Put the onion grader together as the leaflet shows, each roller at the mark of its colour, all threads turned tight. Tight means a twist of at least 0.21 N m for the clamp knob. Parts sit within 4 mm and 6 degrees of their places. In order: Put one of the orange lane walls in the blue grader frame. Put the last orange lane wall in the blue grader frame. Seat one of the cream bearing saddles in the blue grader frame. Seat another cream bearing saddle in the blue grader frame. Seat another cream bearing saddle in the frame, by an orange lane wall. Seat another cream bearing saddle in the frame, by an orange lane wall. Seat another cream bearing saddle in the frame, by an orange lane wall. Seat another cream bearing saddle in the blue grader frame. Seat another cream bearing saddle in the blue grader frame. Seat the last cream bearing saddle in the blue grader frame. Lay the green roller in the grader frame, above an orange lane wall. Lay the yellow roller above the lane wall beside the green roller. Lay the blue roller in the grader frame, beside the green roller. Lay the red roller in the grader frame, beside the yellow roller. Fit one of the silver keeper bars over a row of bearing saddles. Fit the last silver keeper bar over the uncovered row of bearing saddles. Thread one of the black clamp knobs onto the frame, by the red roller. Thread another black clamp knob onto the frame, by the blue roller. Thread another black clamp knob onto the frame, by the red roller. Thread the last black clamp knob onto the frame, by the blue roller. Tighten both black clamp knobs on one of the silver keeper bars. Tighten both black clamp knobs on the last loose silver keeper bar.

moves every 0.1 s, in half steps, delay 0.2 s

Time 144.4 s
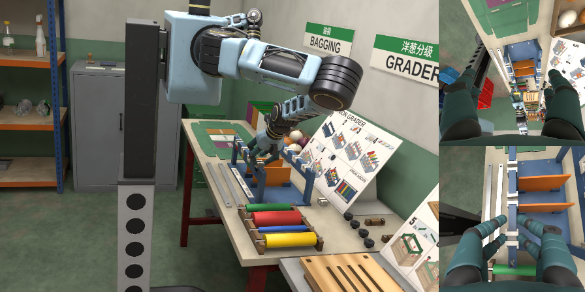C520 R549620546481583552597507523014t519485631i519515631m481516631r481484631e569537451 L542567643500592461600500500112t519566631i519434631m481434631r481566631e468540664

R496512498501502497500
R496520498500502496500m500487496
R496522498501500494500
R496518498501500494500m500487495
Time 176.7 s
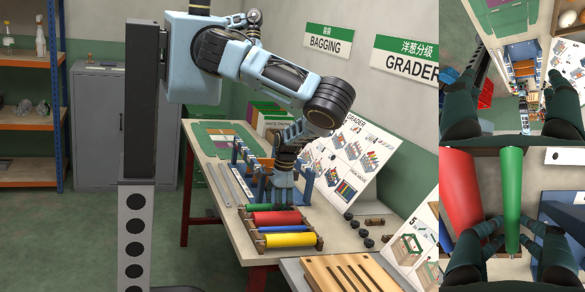C520 R565649519500600500477500597019t519483630i519518630m481518631r481483630e570550457 L542567643500592461600500500112t519566631i519434631m481434631r481566631e468539664

R499496498
R499488498
R499476498
R497470499
R497466499
R496464498
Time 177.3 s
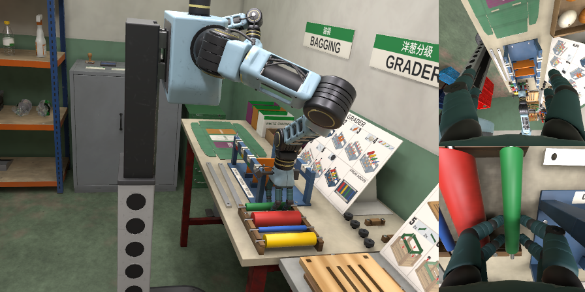C520 R565647519500600500477500597019t519483630i519518630m481518631r481483630e570548456 L542567643500592461600500500112t519566631i519434631m481434631r481566631e468539664

R498464497
R499464498
R499466498
R499464498
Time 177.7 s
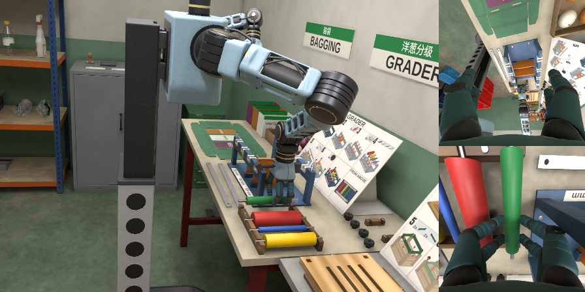C520 R564641519500600500477500597019t519483630i519518630m481518631r481483630e570545454 L542567643500592461600500500112t519566631i519434631m481434631r481566631e468539664

R498464497
R499460498
R499456498
R500446500e500468488
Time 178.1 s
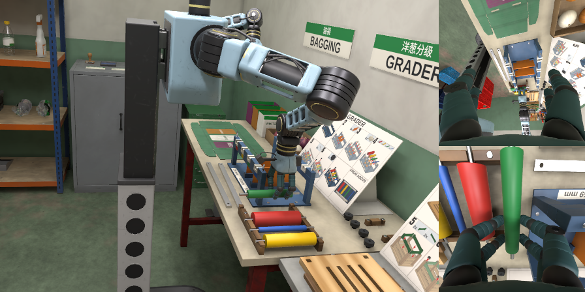C520 R564636519500600500477500597019t519483630i519518630m481518631r481483630e570542453 L542567643500592461600500500112t519566631i519434631m481434631r481566631e468539664

R499436503t500525488i500463477e500464493
R500420514e503458498
R502408529500500500500e509456513
R507404555
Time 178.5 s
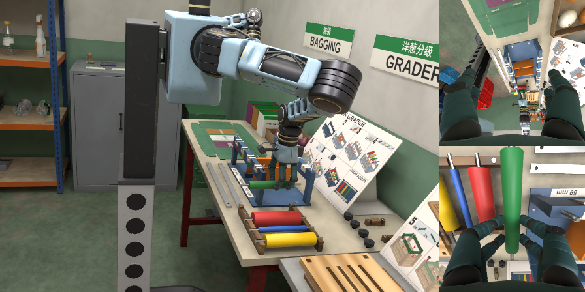C520 R565627520500600500478500597019t519483630i519518630m481518631r481483630e569537451 L542567643500592461600500500112t519566631i519434631m481434631r481566631e468539664

R511410581
R516428611
R521450634
R523478647e527504642
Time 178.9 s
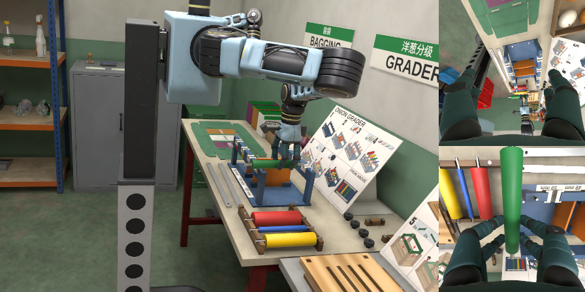C520 R566611530500600500478500597019t519483630i519518630m481518631r481483630e573531460 L541567643500592461600500500112t519566631i519434631m481434631r481566631e468539664

R521504652e514518645
R519530642e502528641
R516548622
R512556585
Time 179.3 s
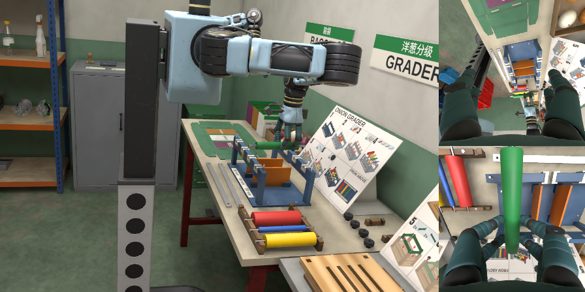C520 R571608554500600499477501597019t519483630i519518630m481518631r481483630e577532484 L542567643500592461600500500112t519566631i519434631m481434631r481566631e468539664

R508554550
R504540521
R502524506
R500512500
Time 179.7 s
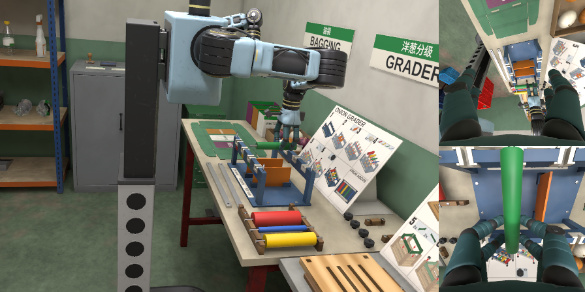C520 R573618568500600499477500597019t519483630i519518630m481518631r481483630e575538495 L542567643500592461600500500112t519566631i519434631m481434631r481566631e468540664

hold
hold
hold
hold
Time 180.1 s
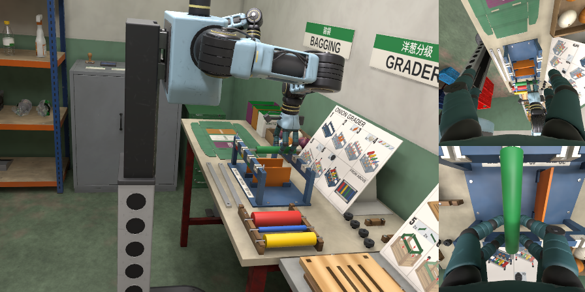C520 R573619569500600500478500597019t519483630i519518630m481518631r481483630e575539496 L542567643500592461600500500112t519566631i519434631m481434631r481566631e468540664

R498508497
R498516497501498502500
R498520497t500524489
R499518498
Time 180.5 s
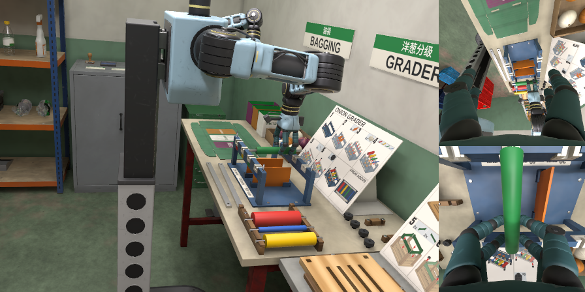C520 R573620569500600500477500597019t519483630i519518630m481518631r481483630e575540496 L542567643500592461600500500112t519566631i519434631m481434631r481566631e468540664

hold
R498504497500500500500
R498500497
hold
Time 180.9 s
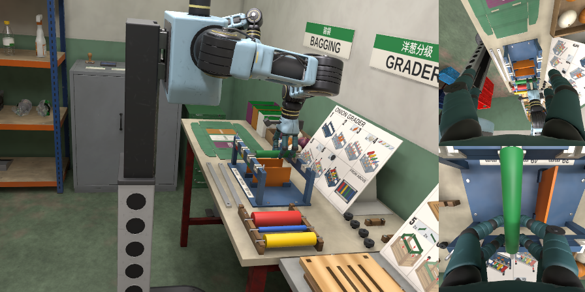C520 R573623569499600500477499597019t519483630i519518630m481518631r481483630e575542496 L542567643500592461600500500112t519566631i519434631m481434631r481566631e468540664

hold
R499506498
R499516498
R498522497
R498522497
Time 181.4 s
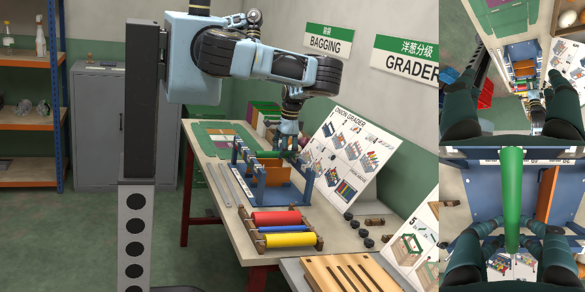C520 R573625569499600500477500597019t519483630i519518630m481518631r481483630e574542496 L542567643500592461600500500112t519566631i519434631m481434631r481566631e468540664

R498514497
hold
hold
hold
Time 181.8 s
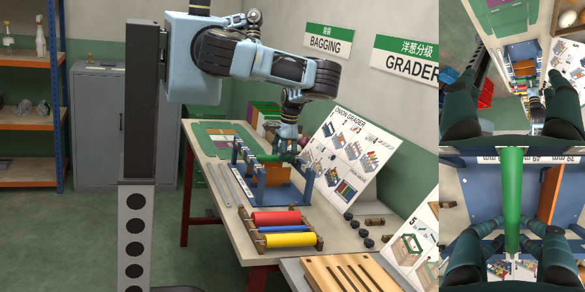C520 R573627569499600500477500597019t519483630i519518630m481518630r481483630e574544497 L542567643500592461600500500112t519566631i519434631m481434631r481566631e468540664

R499504498
R499506498
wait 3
R499498498
hold
hold
